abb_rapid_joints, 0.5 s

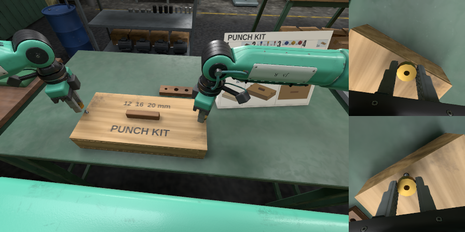R joints 93 30 -89 119 -86 90 -159, 450 -58 912, -1 0 -100, -93 36 1, 28. L joints 106 78 -102 124 95 -91 158, 445 385 920, -1 0 -100, 93 37 -1, 29. Torso joints 539. Base. Head 6 53. Camera 129 9 1322, 60 6 -80, 10 -100 0
T_ROB_R: MoveAbsJ [92.8,29.6,-89.2,119.5,-86.5,90.4,-159.3], vmax, fine, tool0;
T_ROB_R: g_MoveTo 27.9;
T_ROB_L: MoveAbsJ [105.8,77.7,-102.1,124.1,94.8,-91.0,157.5], vmax, fine, tool0;
T_ROB_L: g_MoveTo 29.0;
Set_torso [538.7];
Set_base [0.0,0.0,0.0];
Set_head [5.7,52.6];

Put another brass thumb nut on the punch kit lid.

T_ROB_R: MoveAbsJ [91.9,30.3,-89.9,120.1,-87.7,89.8,-159.3], vmax, fine, tool0;
T_ROB_R: g_MoveTo 0.4;
T_ROB_L: g_MoveTo 0.4;
Set_base [0.1,0.2,0.0];
Set_head [5.6,52.6];
